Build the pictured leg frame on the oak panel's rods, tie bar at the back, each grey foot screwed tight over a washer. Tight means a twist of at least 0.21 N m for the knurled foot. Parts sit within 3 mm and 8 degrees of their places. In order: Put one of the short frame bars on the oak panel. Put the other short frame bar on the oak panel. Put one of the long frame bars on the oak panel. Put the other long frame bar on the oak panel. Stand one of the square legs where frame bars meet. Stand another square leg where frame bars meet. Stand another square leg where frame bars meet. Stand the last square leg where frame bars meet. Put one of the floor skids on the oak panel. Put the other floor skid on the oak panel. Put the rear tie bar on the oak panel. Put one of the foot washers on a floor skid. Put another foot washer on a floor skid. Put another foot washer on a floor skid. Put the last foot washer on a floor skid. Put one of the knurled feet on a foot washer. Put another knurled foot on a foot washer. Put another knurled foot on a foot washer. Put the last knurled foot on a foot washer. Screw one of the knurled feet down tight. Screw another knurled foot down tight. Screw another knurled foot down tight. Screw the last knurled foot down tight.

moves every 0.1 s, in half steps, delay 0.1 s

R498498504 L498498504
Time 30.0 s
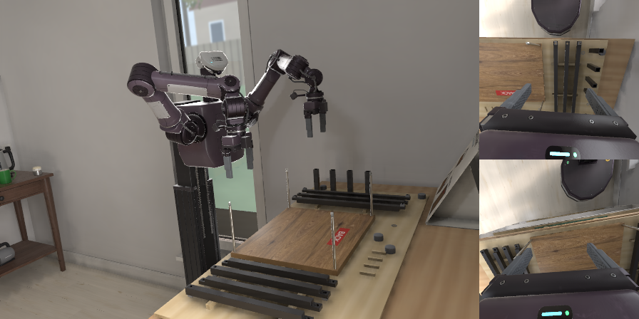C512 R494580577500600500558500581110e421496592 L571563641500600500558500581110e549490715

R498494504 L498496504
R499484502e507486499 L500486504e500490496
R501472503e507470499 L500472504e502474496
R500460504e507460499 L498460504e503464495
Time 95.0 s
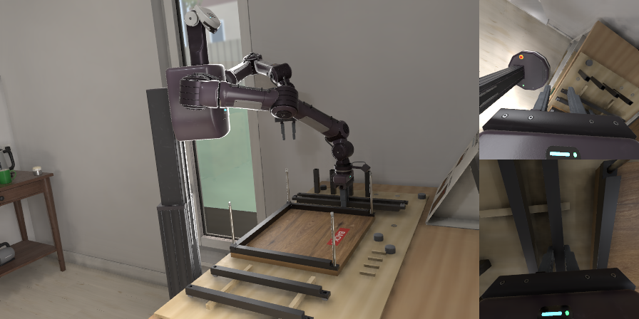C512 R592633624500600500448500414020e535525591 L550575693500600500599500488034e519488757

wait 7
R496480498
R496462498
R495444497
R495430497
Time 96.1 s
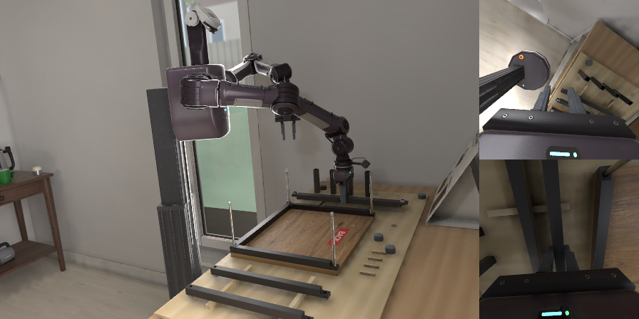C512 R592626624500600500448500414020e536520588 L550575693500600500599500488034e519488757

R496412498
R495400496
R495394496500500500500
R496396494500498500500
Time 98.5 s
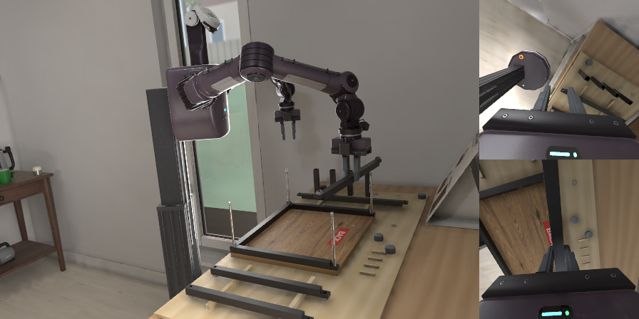C512 R580588550500600500580500440020e511492535 L550575693500600500599500488034e519488757

R493510472500484500500e502514496
R496508485500490500500e503520497
R496506494
hold
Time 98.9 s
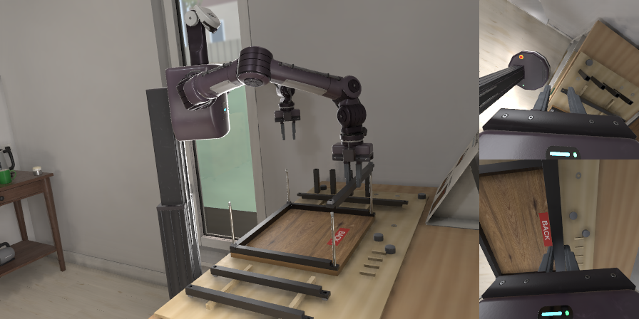C512 R580591545500600501585501448020e510495533 L550575693500600500599500488034e519488757

R497496503498500499500
hold
hold
hold
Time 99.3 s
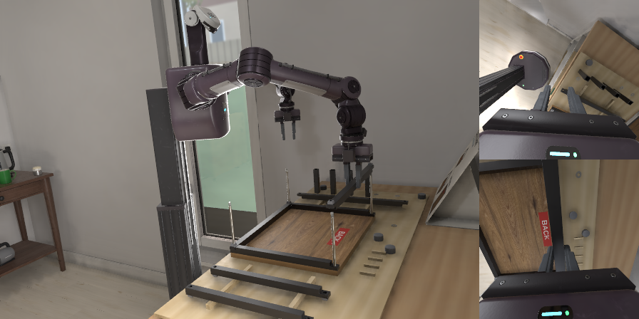C512 R579591546500600500585500448020e510495533 L550575693500600500599500488034e519488757

hold
R499496502
R500498504
hold
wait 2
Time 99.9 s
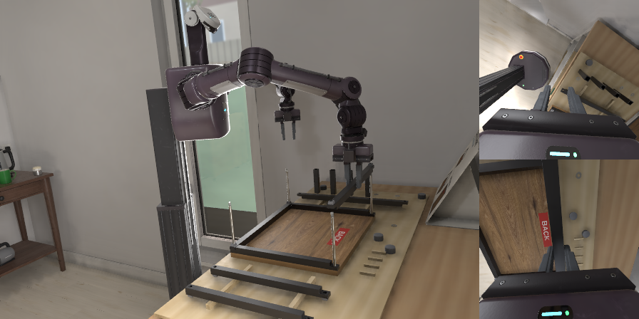C512 R580591546500600500585500448020e511495534 L550575693500600500599500488034e519488757

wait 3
R497496501500498500500
R496500498
R496510498
R498520499
R497520501
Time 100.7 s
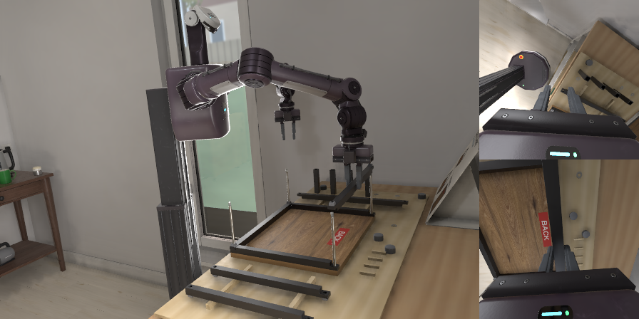C512 R580593546500600500586500449020e511496534 L550575693500600500599500488034e519488757

R497516501
R497512503
R497506501
R498500499
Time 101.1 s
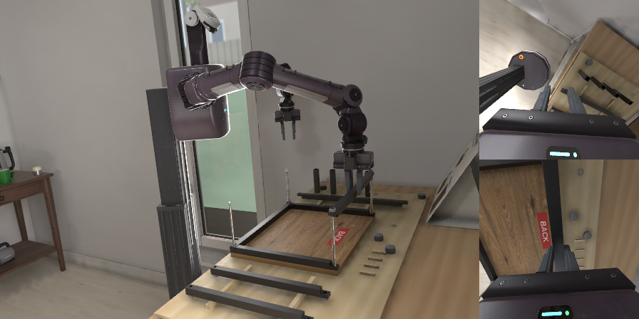C512 R580597546500600500586500449020e512498534 L550575693500600500599500488034e519488757

hold
R499496502500498500500
R498498504
R497498503
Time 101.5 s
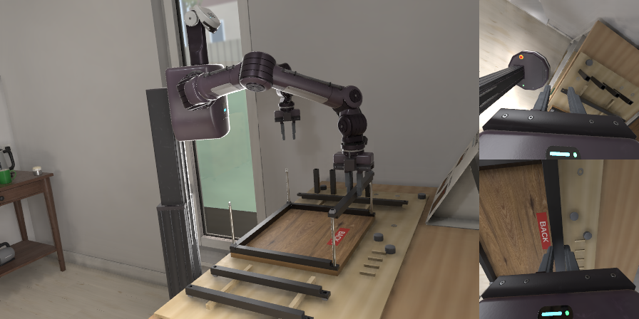C512 R580598546500600500586500448020e512498534 L550575693500600500599500488034e519488757

R493496501
R494496499501498498500
R496498500
R497500501
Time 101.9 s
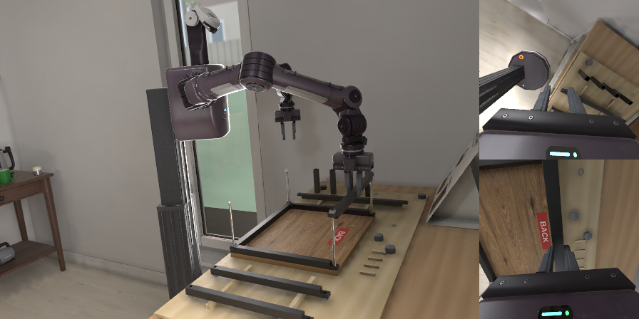C512 R580598546500600500586500449020e511498534 L550575693500600500599500488034e519488757

R497504501
hold
hold
hold
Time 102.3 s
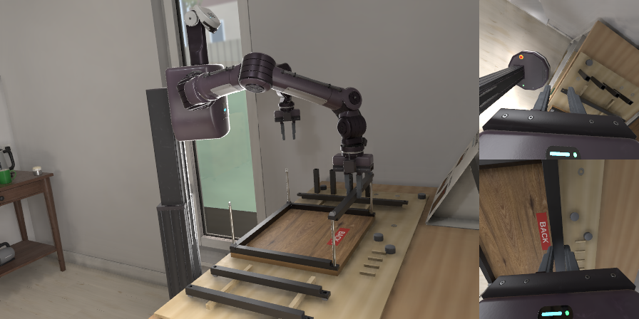C512 R580599546500600501586500449020e512499534 L550575693500600500599500488034e519488757

hold
R497510501
R497528501
R497544501
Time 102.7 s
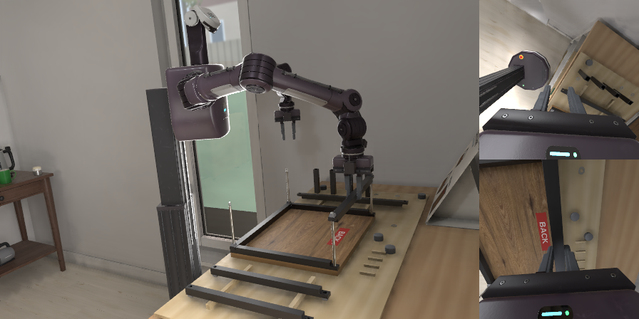C512 R580602546500600501586500449020e512500534 L550575693500600500599500488034e519488757

R497554501
R497566501e515558511
R497574501e516562512
R497572501500498500500
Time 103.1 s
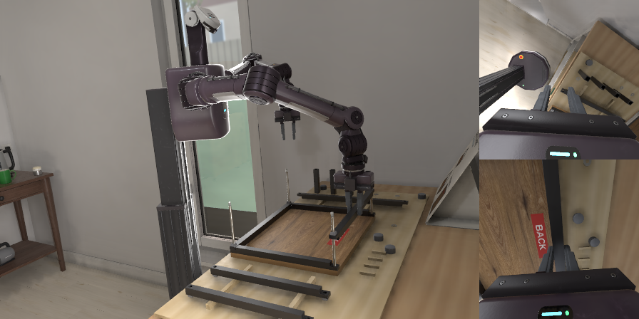C512 R580617546500600501586500449020e515511536 L550575693500600500599500488034e519488757

R497562501
R497550501
R498534499
R497522501
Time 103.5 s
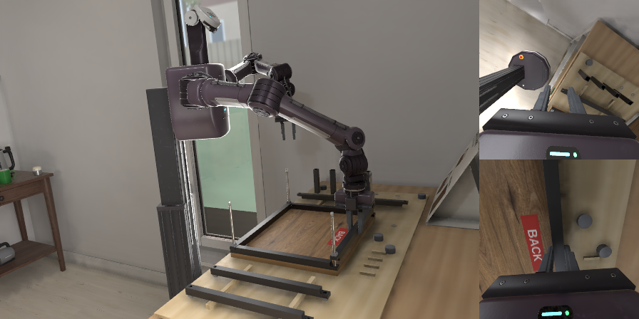C512 R580629546500600500586501449020e517517539 L550575693500600500599500488034e519488757

R497514501
R496510500
R496508500
hold
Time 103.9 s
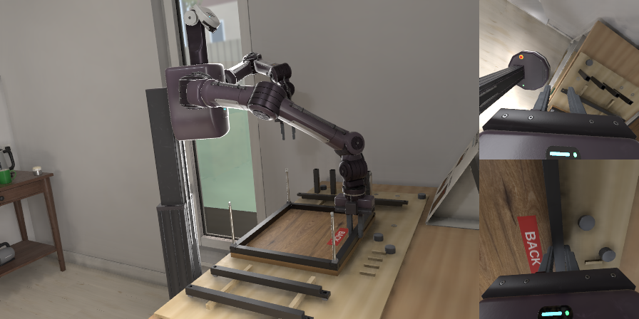C512 R580631546501600501586500449020e518519540 L550575693500600500599500488034e519488757

hold
R496502498
R496496498
hold
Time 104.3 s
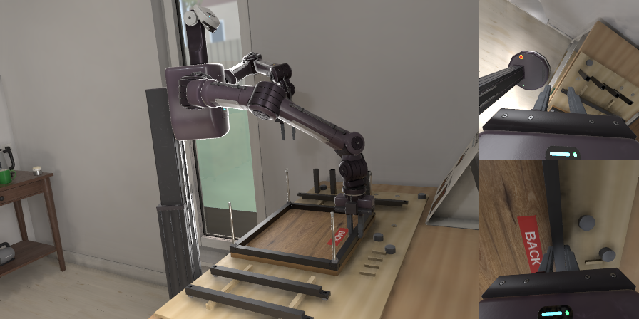C512 R580631546500600502586500449020e518519540 L550575693500600500599500488034e519488757

R495496497
hold
R494496499
R495496502
hold
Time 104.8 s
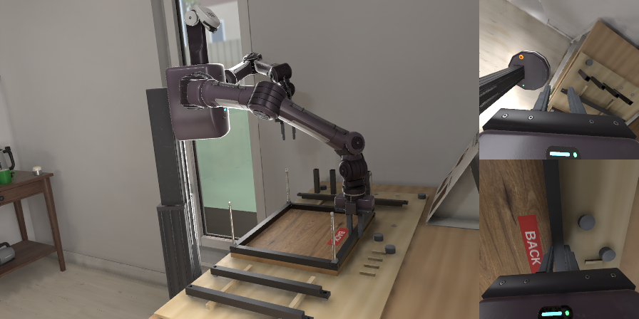C512 R580631546500600501586500449020e517518539 L550575693500600500599500488034e519488757

R497498503
R498498504
R499498502
R500498500
R499498497
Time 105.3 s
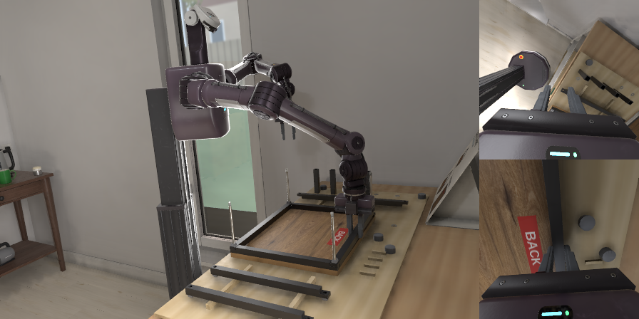C512 R580631546500600501586501449020e518519540 L550575693500600500599500488034e519488757

R497498497
hold
R495498497
R494500499
hold
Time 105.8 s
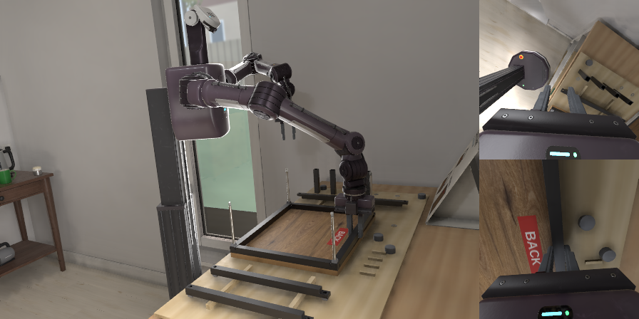C512 R580631546500600501586500449020e517518539 L550575693500600500599500488034e519488757

R495504502
R497508501
hold
hold
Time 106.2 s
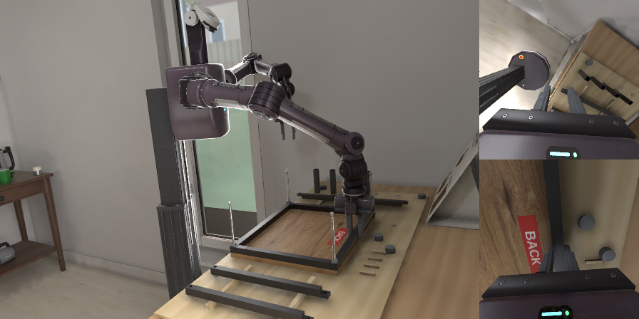C512 R580631546501600501586500449020e518519540 L550575693500600500599500488034e519488757

hold
R498502499
R498496499
hold
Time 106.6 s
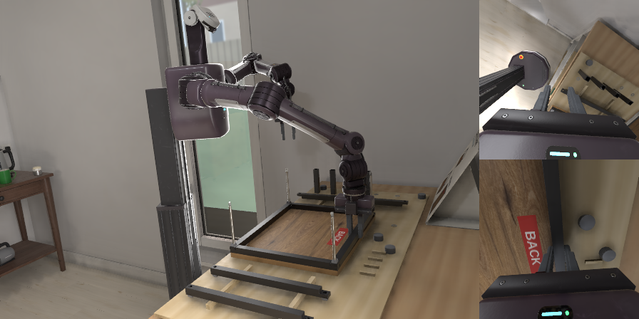C512 R580631546500600501586500449020e518519540 L550575693500600500599500488034e519488757

R496496498
R494496499
hold
R495496502
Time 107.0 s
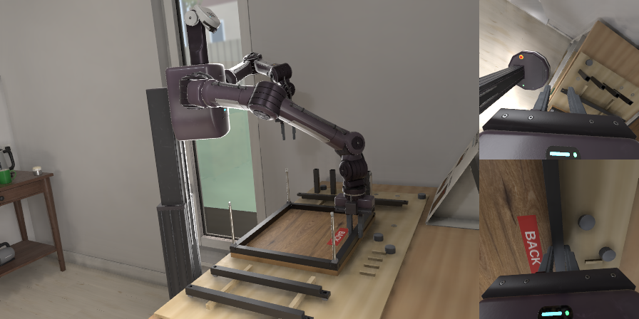C512 R580631546500600501586500449020e517518539 L550575693500600500599500488034e519488757

R494498504
R496498505
R498498504
R501498503
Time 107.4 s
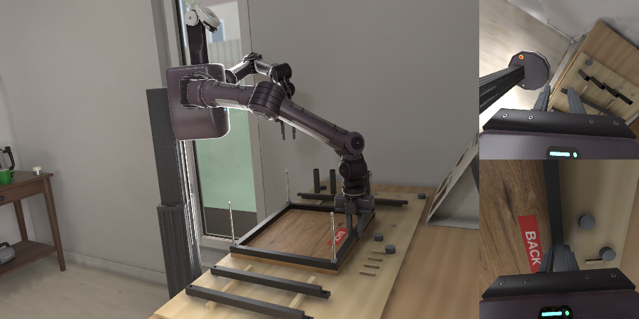C512 R580631546500600501586500449020e517518539 L550575692500600500599500488034e519488757

R500498500
R499498497
R497498497
R495498496
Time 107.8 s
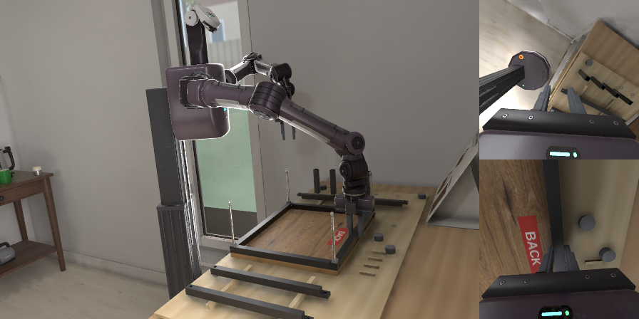C512 R580631546500600501586500449020e518519540 L550575693500600500599500488034e519488757

R495498497
R494500499
R493500501
R495504502
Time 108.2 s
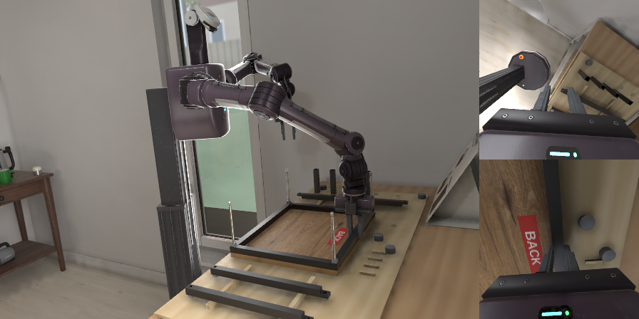C512 R580631546501600501586500449020e517518539 L550575693500600500599500488034e519488757

R497508501
hold
R497510501
hold
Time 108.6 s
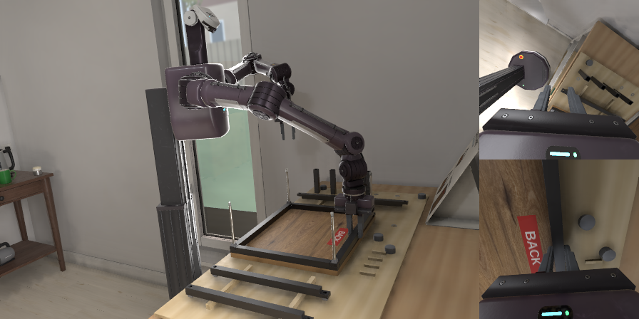C512 R580631546500600501586500449020e518519540 L550575693500600500599500488034e519488757

hold
R498502499
R501496498
R499496497
R496496498
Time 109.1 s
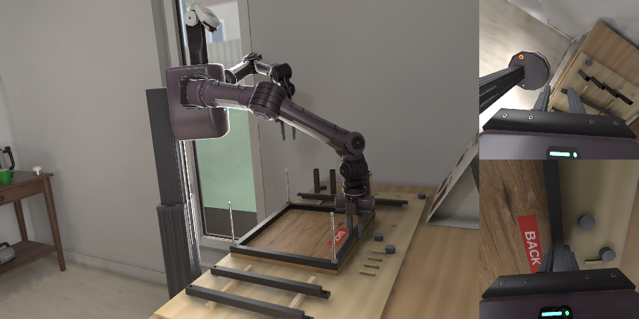C512 R580631546500600501586501449020e518519540 L550575693500600500599500488034e519488757

R494494499
R493494501
R492496503
R493498506
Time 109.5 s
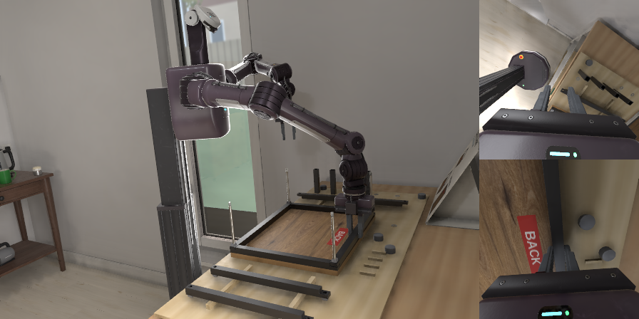C512 R580631546500600500586500449020e517518539 L550575693500600500599500488034e519488757

R497498505
R500498504
R501496503
R500496500
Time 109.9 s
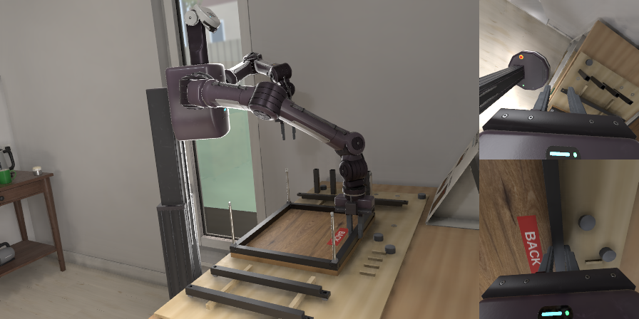C512 R580631546500600501586500449020e518519540 L550575692500600500599500488034e519488757

R499496497
R497496497
R495496496
R494498499
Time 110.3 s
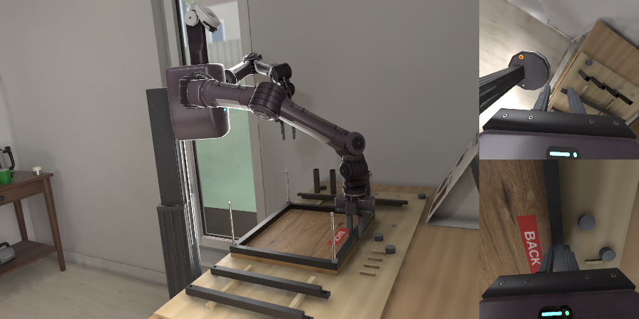C512 R580631546500600501586500449020e518519540 L550575693500600500599500488034e519488757

R493498501
R492498503
R495502502
R497506501
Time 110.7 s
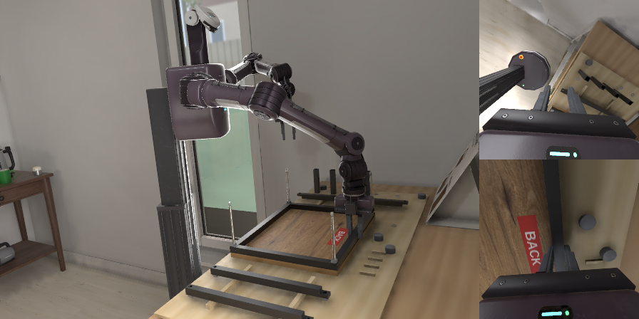C512 R580632546500600500586500449020e518519540 L550575693500600500599500488034e519488757

hold
hold
hold
R499502502503500499514
hold
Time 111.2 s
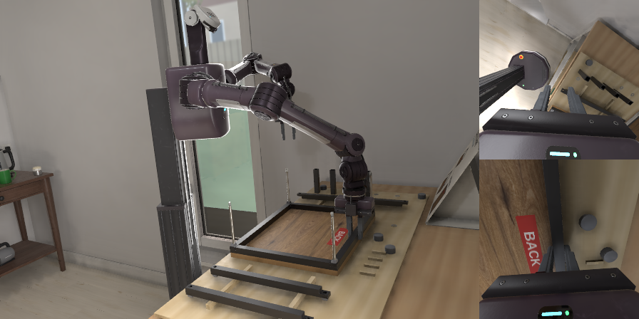C512 R580632546499600500586500448020e518519541 L550575693500600500599500488034e519488757

hold
hold
R497500501
hold
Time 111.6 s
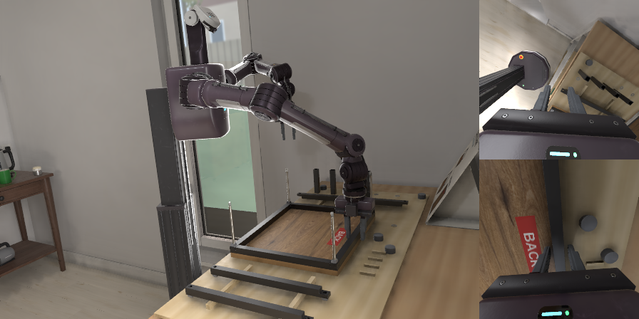C512 R580633546500600500586501449034e518520541 L550575693500600500599500488034e519488757

R496494500 L498500499500500500510
R495480502 L508508497500506500500
R494464504 L520520494500512500500
R489448506 L535534492500518500500
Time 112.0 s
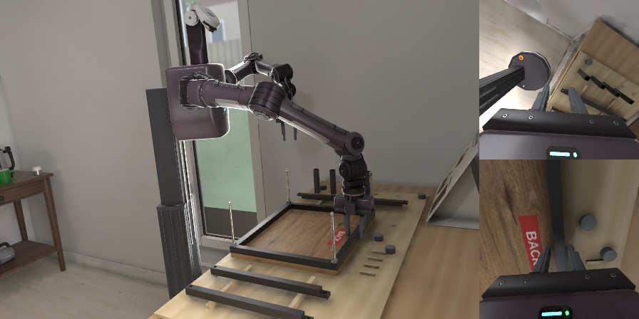C512 R579629546500600501586500449034e517517539 L553577692500600500599500483044e521488756

R481434513 L545544488500522500500
R470420522 L556554484498528499500
R458412529 L563562483499532497500
R446414535 L562564485501532498500
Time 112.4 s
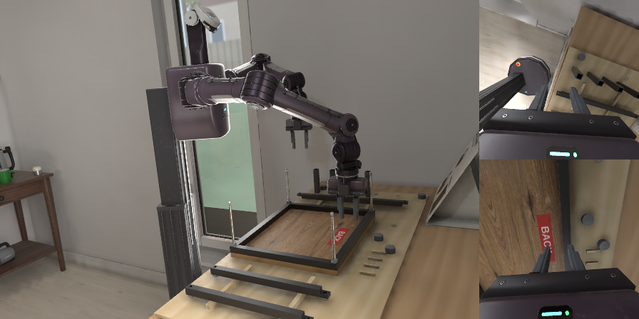C512 R573612551500600501586500449034e510508531 L565589688500600500593500463044e531491748

R441420541 L553560485501528498500e543516449
R434426547e465466480 L541552488498522499500e533514458
R428430551 L530542492498516499500e526520468
R425434553 L520530496499510497500e518522480
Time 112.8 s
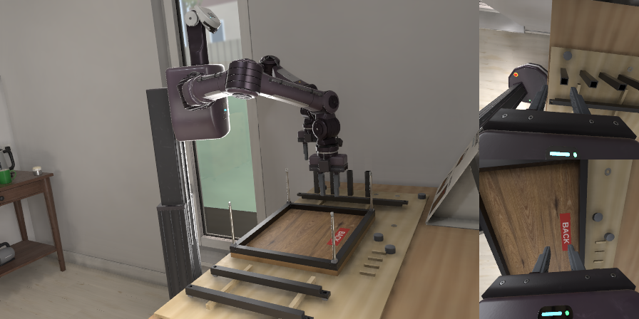C512 R560596560501600500586500449034e500500525 L575601686499600500585501448044e538495739

R427436554e474474490 L510522498499506497500e512520488
R427436554e478464496 L503512499e508514493
R430438551e482456501
R438446544e487458505
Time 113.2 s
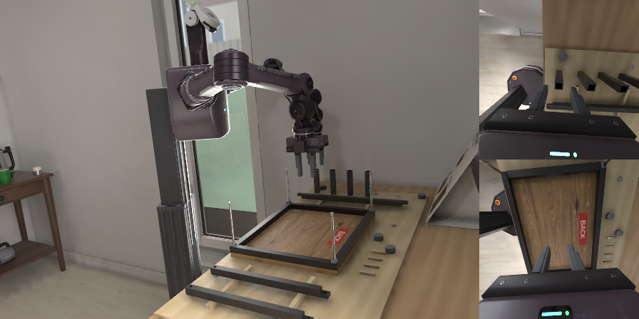C512 R544582572501600500586499449034e493493522 L577604685500600500584500445044e539497738

R448456536e489460506 L497498501500500500500
R461468526e495472506
R474478519
R484488510
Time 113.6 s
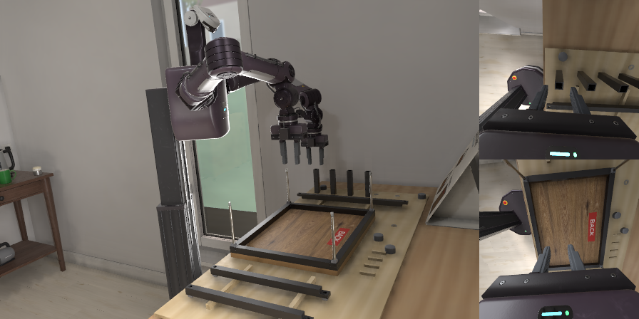C512 R536575578500600500586500449034e490487523 L577604685500600500584500445044e539497738

hold
hold
hold
hold
hold
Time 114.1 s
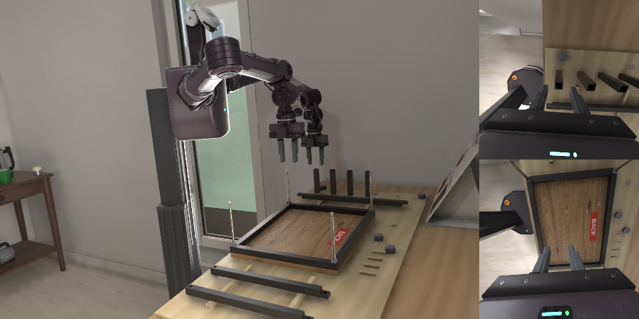C512 R535574578500600501586500449034e490487523 L577604685500600500584500445044e539497738

hold
L499510502500498500500
L499522502
L497526501500498500500
L497528501500496500500
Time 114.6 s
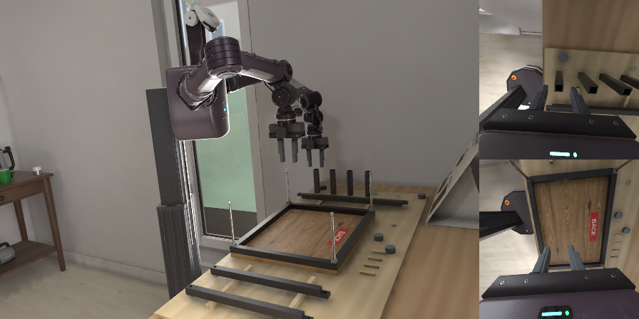C512 R535574578500600501586500449034e490487523 L577608685500600500584500446044e540499737

L497530501
L497530501501498498500
L497524501
L497516501
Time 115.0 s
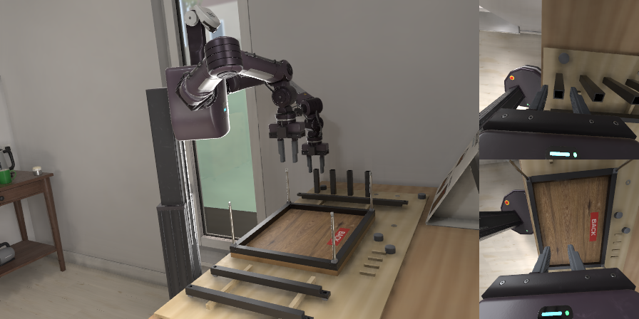C512 R535574578500600501586500449034e490487523 L577615685500600500586500448044e541503735

hold
L497500501
L497498501500500500460
L497498501500500500460
L498498499500500500460
hold
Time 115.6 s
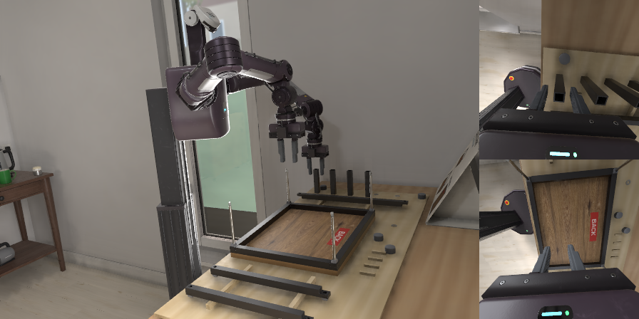C512 R535574578500600501586500449034e490487523 L577616685500600500585500448044e542504735

hold
L497500501500500500472
hold
hold
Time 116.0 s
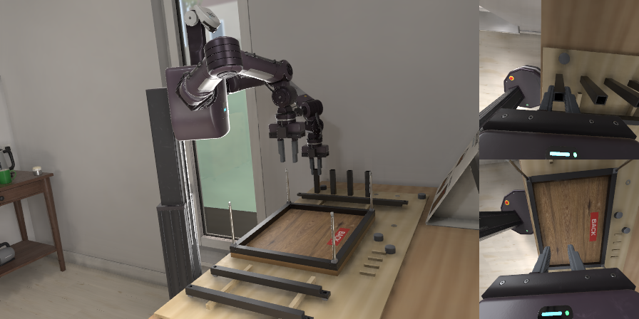C512 R535574578500600501586500449034e490487523 L577616685500600500586500448019e542504735

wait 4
R502498490 L497484501
R506498477 L495466497
R506498472 L492450490
R505500474 L485438484
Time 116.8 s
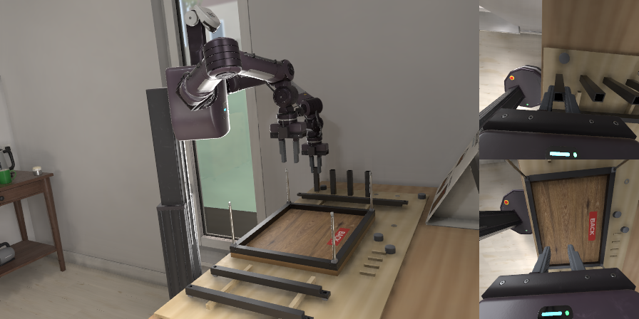C512 R537574575500600501586501449034e488488522 L576611685500600500585500448019e541501736

R505500474 L479426475e495460497
R505500476 L473420463
R502498486 L465424453500500500500
R500498496 L457430445
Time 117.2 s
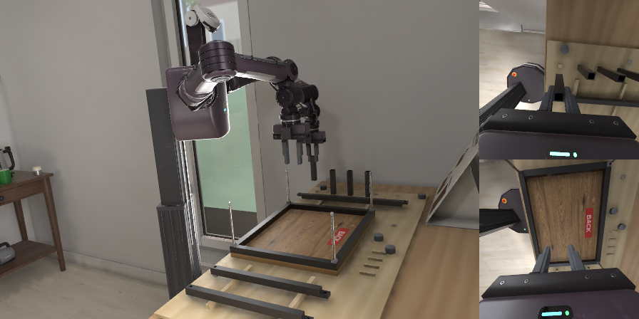C512 R538574569500600501586501449034e485489520 L572595678501600500586500448019e539492736

L453436439
L451442433
L448446432e510468454
L447448429e505450445
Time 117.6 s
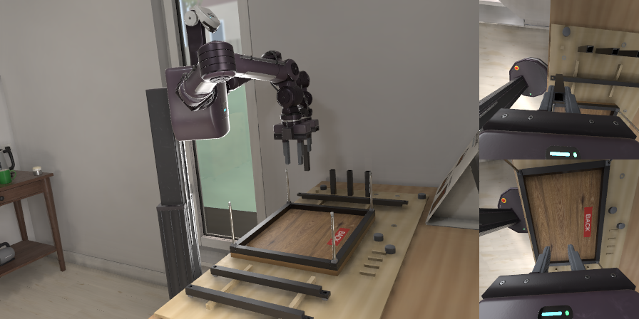C512 R539574569500600501586501449034e486489520 L561582664501600500586500448019e541486729

L447450429e503452442
L446450431e503462442
L448456432e497458439
L451464435e494462438
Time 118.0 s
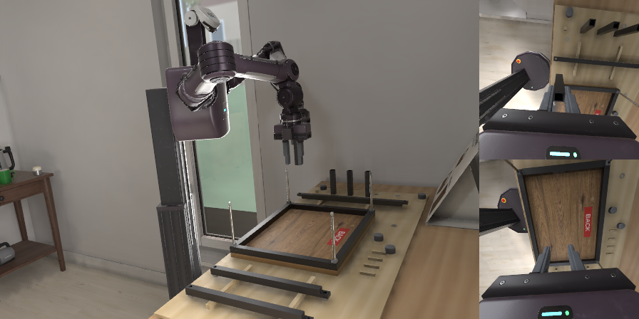C512 R539574569500600501586500449034e486489520 L550571648501600501586500448019e541475715

L454476441e499480445
L461488451e505494452
L470502464e505502460
L480512477
